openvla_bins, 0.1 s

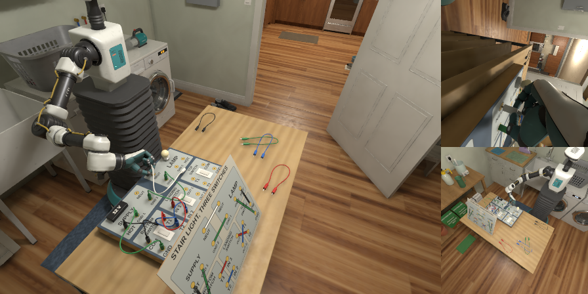R -275 98 1015, 81 52 26, 15 -62 77, 0, tips 18 36 105, 19 58 108, 7 44 69, -10 40 61, -21 40 55. Base. Camera 830, 3 -74 -67

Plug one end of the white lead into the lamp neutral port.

128 128 128 128 128 128 0 128 128 128 128 128 128 128 128 127 128 128 128 128 128 128 128 128 128
